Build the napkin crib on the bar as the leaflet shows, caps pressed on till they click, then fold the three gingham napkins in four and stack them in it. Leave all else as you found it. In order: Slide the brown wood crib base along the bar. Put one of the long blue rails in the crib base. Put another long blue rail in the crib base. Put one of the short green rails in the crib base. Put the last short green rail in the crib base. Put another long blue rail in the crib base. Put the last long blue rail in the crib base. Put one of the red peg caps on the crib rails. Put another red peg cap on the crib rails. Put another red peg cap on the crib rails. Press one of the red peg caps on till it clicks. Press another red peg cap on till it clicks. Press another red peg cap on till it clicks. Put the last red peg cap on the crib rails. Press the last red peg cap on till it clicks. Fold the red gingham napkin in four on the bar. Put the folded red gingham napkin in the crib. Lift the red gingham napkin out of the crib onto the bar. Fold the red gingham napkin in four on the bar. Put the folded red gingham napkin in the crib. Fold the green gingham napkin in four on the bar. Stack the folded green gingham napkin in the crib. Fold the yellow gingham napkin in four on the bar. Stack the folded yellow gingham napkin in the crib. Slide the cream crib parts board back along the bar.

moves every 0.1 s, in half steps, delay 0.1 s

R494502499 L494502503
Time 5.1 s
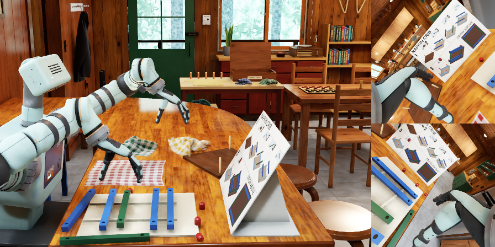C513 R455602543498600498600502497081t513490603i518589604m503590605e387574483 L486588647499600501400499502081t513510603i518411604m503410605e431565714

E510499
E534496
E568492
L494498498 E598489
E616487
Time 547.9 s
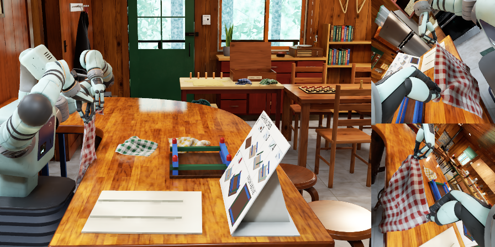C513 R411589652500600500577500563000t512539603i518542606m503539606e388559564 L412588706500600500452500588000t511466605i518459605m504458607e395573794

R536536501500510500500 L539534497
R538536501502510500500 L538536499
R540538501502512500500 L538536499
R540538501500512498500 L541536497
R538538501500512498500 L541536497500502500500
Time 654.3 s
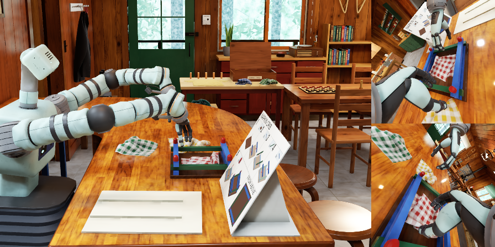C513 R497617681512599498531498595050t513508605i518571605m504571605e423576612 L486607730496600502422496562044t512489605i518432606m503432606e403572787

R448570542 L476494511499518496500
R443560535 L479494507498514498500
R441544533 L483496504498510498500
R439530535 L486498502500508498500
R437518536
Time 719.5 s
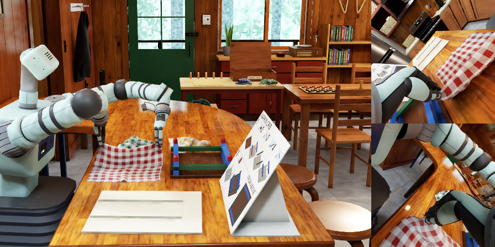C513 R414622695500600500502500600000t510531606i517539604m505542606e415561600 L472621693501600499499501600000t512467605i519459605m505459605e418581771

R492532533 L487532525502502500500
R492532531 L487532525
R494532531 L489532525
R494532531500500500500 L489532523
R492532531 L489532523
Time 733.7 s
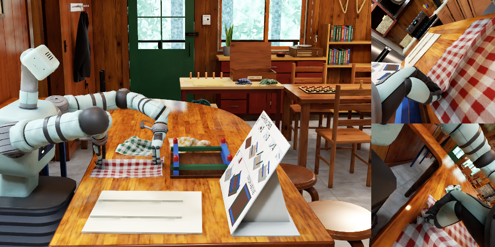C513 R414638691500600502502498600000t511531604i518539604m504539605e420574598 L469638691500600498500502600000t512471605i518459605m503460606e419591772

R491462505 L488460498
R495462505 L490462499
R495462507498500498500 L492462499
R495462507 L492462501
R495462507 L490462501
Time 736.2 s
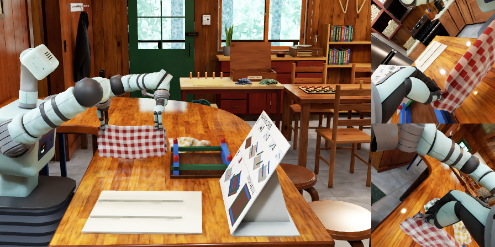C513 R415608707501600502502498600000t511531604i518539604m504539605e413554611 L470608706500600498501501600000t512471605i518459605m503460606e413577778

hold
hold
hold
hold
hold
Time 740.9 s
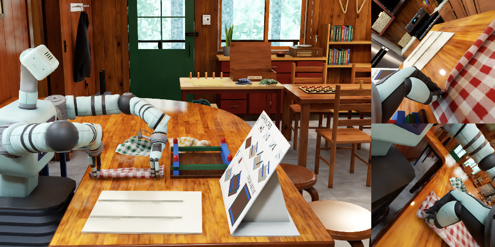C513 R414641662501600500502500600000t511531604i518539604m504539605e403578568 L470641660500600500500500600000t512471605i518459605m503460606e428591746

R494504501t503519492i498490495m500499498 L481500492t503478491i499510495m501504497
R494504497t502501498i500507500m500510500 L481500490t501496498i500494500m500491499
R493502495t501489500i500518501m500519501 L479500487t501510499i500483500m500479501
R493502495t502486501i499522501m500517501 L479500487t500513499i500480500m500484499
R493504495t501486501i499518500m500513500 L481500490t500514501i499484500m500487500
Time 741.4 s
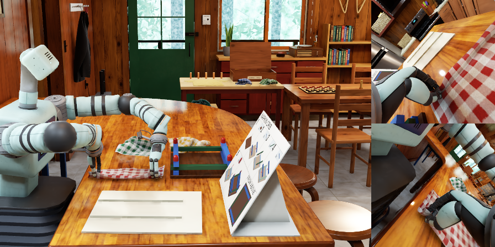C513 R414641660501600500502500600011t512527604i519549605m504552605e402578567 L469641659500600500501500600012t513473604i518450605m503447606e428591745

R492504497t500494500i499508500m500506500 L481500490t500507500i499493500m500495499
R494502497i499502500 L479500487t500502500m500498500
R495502495i500499500 L479500487
R495504495i500499500 L481500490
R494504497 L481500490
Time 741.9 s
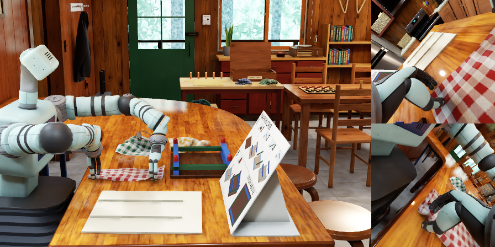C513 R414641658501600500502500600030t513518604i518561605m504561605e400578565 L469641656500600500501500600031t513482604i517439605m504439605e428591743

R494502499 L479500491
R494502499 L481500494
L481500494
hold
hold
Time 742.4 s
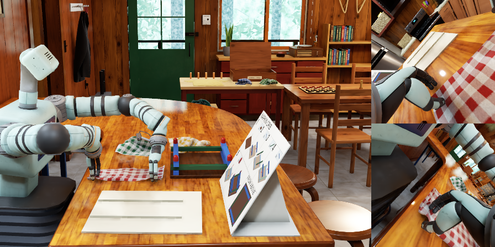C513 R414641656500600500502500600030t513518604i518561605m504561605e398578564 L469641655500600500501500600031t513482604i517439605m504439605e428591741

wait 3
R495504507 L480500501
hold
hold
L480498497
hold
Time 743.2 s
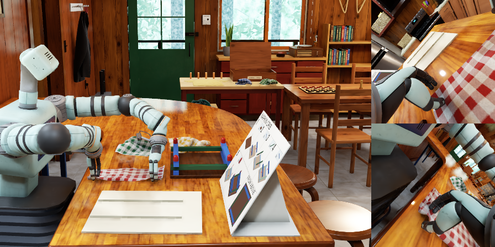C513 R414641657500600500502500600030t513518604i518561605m504561605e399578564 L469641655500600500501500600031t513482604i517439605m504439605e428591742

hold
R494498503 L480496496
R496492501 L478490495
R496484501 L479482493
R494478499e505494507 L479476491
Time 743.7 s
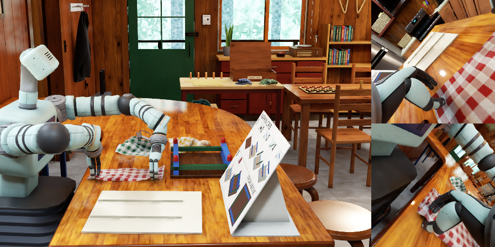C513 R414640656501600500502500600030t513518604i518561605m504561605e398578564 L469640655500600500501500600031t513482604i517439605m504439605e428591742

R492476499500502500500e503496504 L477476491
R494476499 L477476491502506498500
R494482499 L479480493
R496488501 L479486493
L478494495
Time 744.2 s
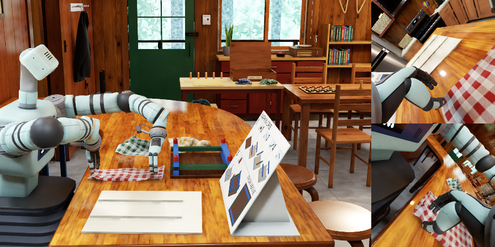C513 R414633655501600501503499600030t513518604i518561605m504561605e394573562 L469634654500600500501500600031t513482604i517439605m504439605e428587740

hold
hold
R499500504498506500500t500495500i500505500m500505500 L477500505500498500500t500505500i500496500m500495500
R503498504500512500500t500490500i500511500m500511500 L476498513500490500500t500510500i500490500m500489500e501508492
R509496507500518502500t500490500 L477494521500484500500t500510500i500490500
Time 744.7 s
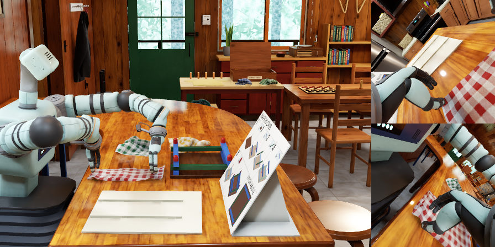C513 R415633655500600500504500600032t513517604i518561605m504562605e394573562 L469633654500600500499500600032t513483604i517438605m504438605e428586741

R511496507500524502500 L477492525500478500500
R513494508500526502500 L478494528500476502500
R513494508500526502500 L478496528500476502500
R513496508500526502500 L478494528500474502500
R513496508500524500500 L480494528500474500500
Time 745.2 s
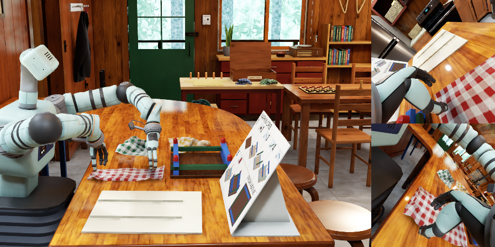C513 R419631656498600501526500597051t512508604i518571605m503571605e394570563 L466631661499600499478501598052t513493604i518428605m504428605e425579750

R513496508500524500500 L482494530500474500500
R513494508500526502500 L480494528502474502500
R513494506500526502500 L480494528502474502500
R513496506500526502500 L482494528500474502500
R513498506500524502500 L482496528500474502500e498496502
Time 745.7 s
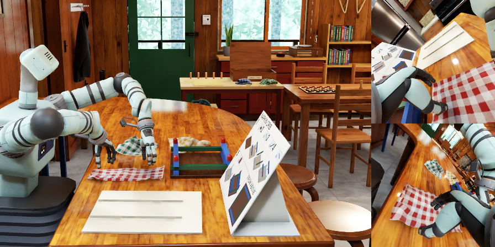C513 R425629656497600502548500588051t513507604i518571605m503571605e394568565 L462629669497600498455500589052t513493604i518428605m504428605e420570758

R513498508502524500500e526502521 L480496528500474502500e498496500
R511500507502526500500 L477498521500476500500
R509504505500526500500 L476500517500476500500
R511506505500526498500 L474506515500474500500
R511506507502524498500 L472508511500474500500
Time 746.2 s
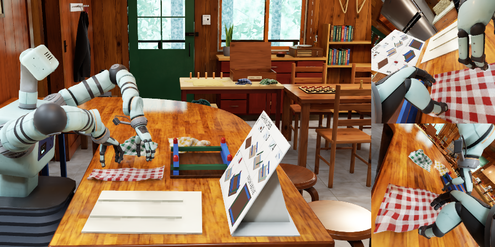C513 R430629657496600504568500574051t513507604i518571605m503571605e396565568 L458628675497600496435501576052t513493604i518428605m504428605e415562762

R511508507502524500500 L471508508500474500500
R511508505500526500500 L471508508498474500500
R511506507500526498500 L471508508498474500500
R509506507502524498500 L473508509498474500500
R509506507502524500500 L473508509500474500500e511502479
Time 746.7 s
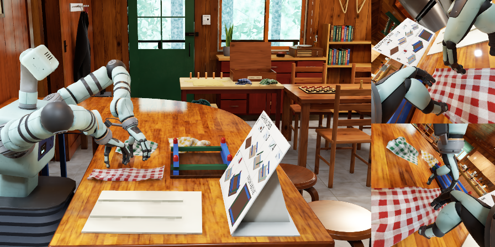C513 R435630658498600506583498555051t513507604i518571605m503571605e400565572 L452630678498600494418502558052t513493604i518428605m504428605e412557762

R511506507502526500500 L471508508500474500500
R511506505500526498500 L471506508498474500500
R509508505500526498500 L473508509498474500500
R511510507502526500500 L473510509498474500500
R511514507502522500500 L473516507498476500500
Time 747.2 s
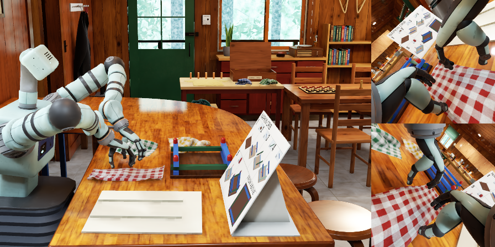C513 R439631659501600508594497533051t513507604i518571605m503571605e404564577 L446631681501600492407504536052t513493604i518428605m504428605e411553759

R505530507500516500500 L480532501500484502500
R497544506 L486544498502492502500
R495540505500502500500 L490540497
R493528505 L492528497500498500500
R492514503 L492516497
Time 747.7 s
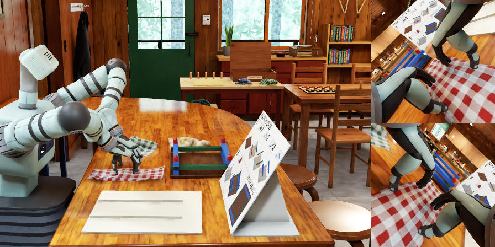C513 R442639660501600509598497522051t513507604i518571605m503571605e410568582 L443639681501600491403503524052t513493604i518428605m504428605e415556754

R492504503 L492506499
hold
hold
hold
hold
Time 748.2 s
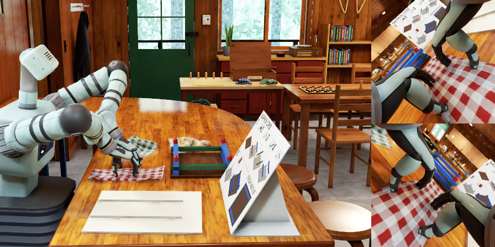C513 R442641660502600509598496522051t513507604i518571605m503571605e410569582 L443641681502600491403504523052t513493604i518428605m504428605e416557754

hold
L492502497
hold
L492502497
hold
hold
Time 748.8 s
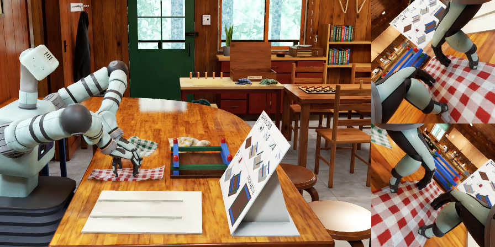C513 R442641660502600509598496522051t513507604i518571605m503571605e410569582 L443641681502600491403504523052t513493604i518428605m504428605e416557753

R494504503 L494504499
R492510503 L494512499
R492514503 L494520497
R494510501 L492518497
L492512499
L494510499
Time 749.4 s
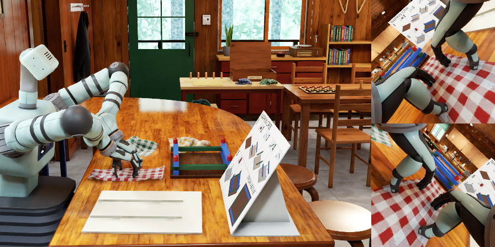C513 R442642660502600509598496522051t513507604i518571605m503571605e411570582 L443643681502600491403504523052t512493604i518428605m504428605e417559753

R496504503 L494508499
R496506503 L494506499t501501501
R496506503
hold
R494506503 L494506499
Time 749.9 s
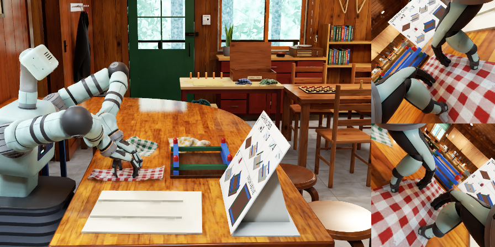C513 R442643660501600509598497522052t512507604i518571605m503571605e411570582 L443643681501600492403503523052t512493604i518428605m504428605e417559753

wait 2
Rt501500501
hold
Rt500504501i500497500m500497500 Lt500499500i500503500m500503500
Rt500505500i500495500m500495500 Lt500496500i500505500m500505500
Rt500504500i500495500m500495500 L492504499i500505500m500505500
Ri500495500m500495500 Lt500496500i500505500m500505500
Rt500504500i500495500m500495500 L496506498t500496500i500505500m500505500
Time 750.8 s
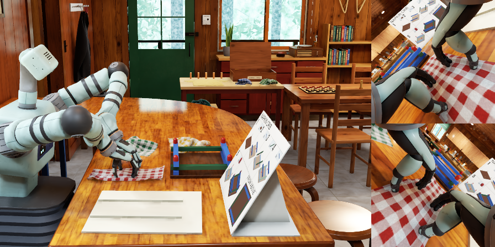C513 R441643660501600509598497522047t512508605i518567605m504568605e411570582 L442642681501600492403503523046t513491605i517433605m504432605e417559753

Ri500495500m500495500 Lt500496500i500505500m500505500
R496508503i500495500m500495500 Lt500495500i500505500m500505500
Rt500505500i500495500m500495500 Li500505500m500505500
Ri500495500m500495500 Lt500495500i500505500m500505500
Rt501505500i500495500m500495500 L496508499t500495500i500505500m500505500
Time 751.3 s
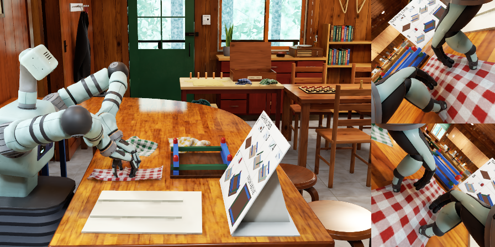C513 R441643660501600509598497522039t512509605i518560605m504560605e411570582 L442643681501600492403503523037t512489605i517440605m504440605e417559753

Rt501506500i500495500m500495500 Lt500494500i500505500m500505500
Ri500495500m500495500 L496506499i500505500m500505500
Rt500506500i500495500m500495500 Lt500494500i500505500m500505500
Rt500507500i500495500m500495500 Lt500493500i500505500m500505500
Ri500495500m500495500 Lt500493500i500505500m500505500
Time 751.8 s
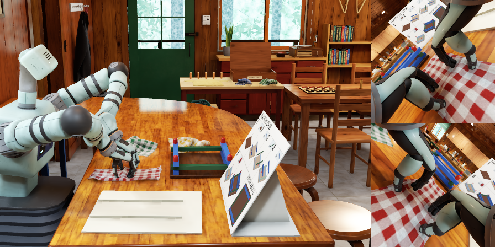C513 R441643660501600509598497522029t512511605i518552605m504554605e411570582 L442642681501600492403503523026t513486605i517447605m504447605e417559753

Rt500507500i500494500m500494500 Lt500493500i500505500m500506500
Rt500508500i500494500m500494500 L496508498t500492500i500506500m500506500
Rt500508500i500494500m500494500 Lt500492500i500506500m500506500
Rt500509500i500494499m500494500 L496508499t500491499i500506499m500506499
Rt500509499i500494498m500494499 Lt500491499i500506498m500506499
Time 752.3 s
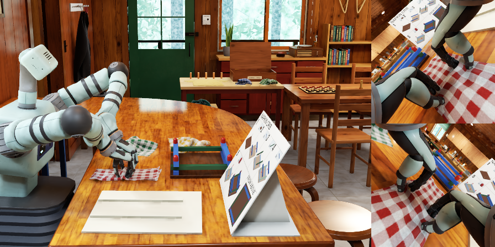C513 R441643660501600509598497522016t513517605i518545606m504546606e411570582 L442642681502600491403503523012t513480605i517455606m504455606e417559753

Rt500509499i500495498m500494499 L496506499t500491499i500505498m500506499
Rt500509498m500498499
Rt501519495i499492497m500496498 L494508499t500493500i500502500m500503500
Rt502527490i498486493m500493496 Lt500498500m500500499
Rt503527488i498484491m501492495 Lt500495499i500499501m500501500
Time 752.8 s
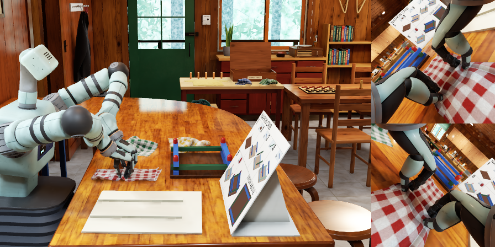C513 R442643660501600509598497522001t513526604i518539604m504540605e411571582 L443642681502600491403504523001t513473605i518459605m504460606e417559753

Rt502527489i497484491m501492496 L494508499t501484495i499507497m500506497
Ri498483491m502492496 Lt502474490i498514494m501510496
R496508501 Lt503468485i498518491m501512494
Rt502527488i497482490m500490495
Lt503467484
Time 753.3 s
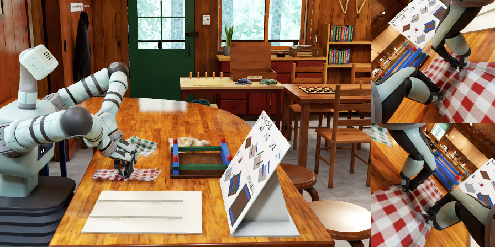C513 R442643660502600509598496522000t514528604i517538604m505539604e411571582 L443642681502600491403504523000t513472605i518460605m502462605e417559753

L494510499
R494508501t502528487m501490495
L494508499i498518490
hold
Rt502529487
Lt503468485
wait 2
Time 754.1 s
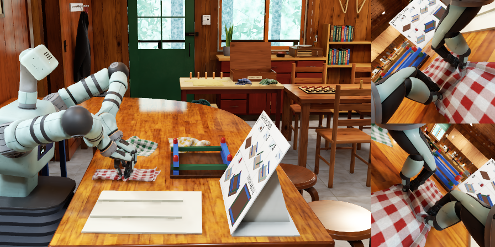C513 R442643661502600509598496522000t514528604i518538604m503538605e411571582 L443642681502600491403504523000t513471605i518459605m504462605e417559753

R494510501
hold
hold
R494508501
hold
hold
R494510501
hold
hold
R494508501
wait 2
R494504501 L494504499
R494500501 L494500499
R494492501 L494492499
R494486501 L494486499
R492482503 L492484499
R492482503 L492484499
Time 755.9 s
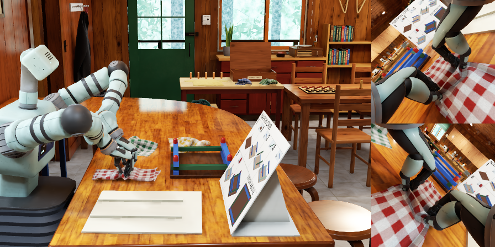C513 R442640660502600509598496522000t514528604i518538604m503538605e410569582 L443640681502600491403504523000t513471605i518459605m504462606e416557753

R494484503 L492482499
R496486503 L494484499
R496488503 L494490499
R494492503 L494494497
L494498497
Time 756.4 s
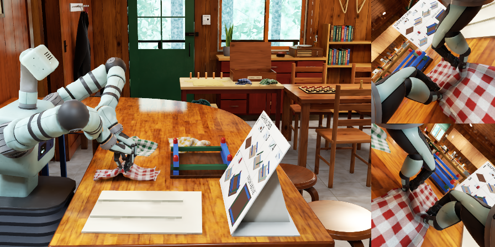C513 R442636660502600509598496522000t514528604i518538604m503538605e409566581 L443636681502600491403504523000t513471605i518459605m504462606e413554755

hold
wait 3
R494504497 L493504495
R493506493 L493506489
R494508487 L494508483
R494510483 L492512481
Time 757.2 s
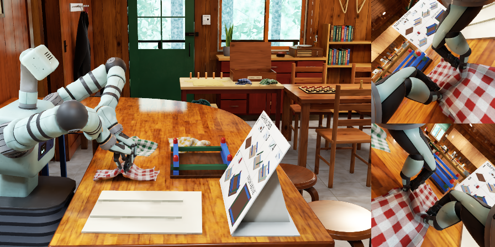C513 R442636659502600509598496522000t514528604i518538604m503538605e408566580 L443636680502600491403504523000t513471605i518459605m504462606e414554753

R494514483 L492516481
R494516487 L492516483
R493514493 L494512487
R494510497 L493510493
R494506499 L492506497
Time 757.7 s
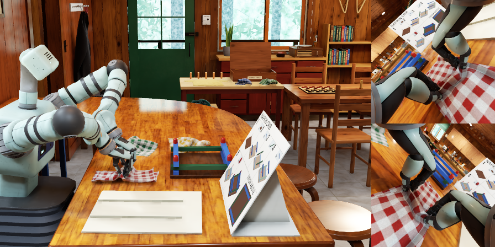C513 R442639655502600509598496522000t514528604i518538604m503538605e406569576 L443639675502600491403504523000t513471605i518459605m504462606e416556748

hold
L494502499
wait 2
Lt502473488i498515493m500506496
Lt500494497i500495500m499488501
Lt499517500i500474501m500473501
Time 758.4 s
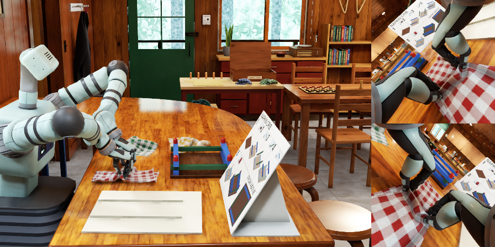C513 R442640654502600509598496522000t514528604i518538604m503538605e406569576 L443639675502600491403504523000t513471605i518459605m503461606e416556748

Lt499527499i500467500m500469500
Lt500528500i499474500m501477499
Lt500516499i500485498m501486498
Li500494499m501492499
hold
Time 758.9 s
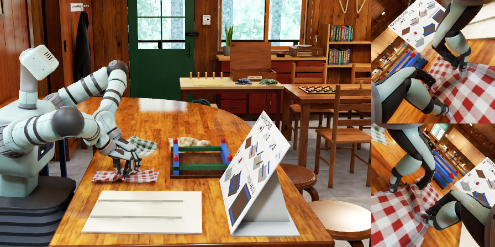C513 R442640654502600509598496522000t514528604i518538604m503538605e406569576 L443639675502600491403504523057t513496604i518426605m503427605e416556748

Li500499500m500498500
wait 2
R494504503
hold
L494502501
hold
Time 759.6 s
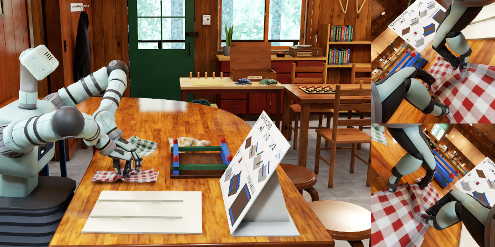C513 R442640654502600509598496522000t514528604i518538604m503538605e406569576 L443639675502600491403504523060t513497604i518424605m503424605e416556748

R494504503
hold
R494504501 L494500499
hold
hold
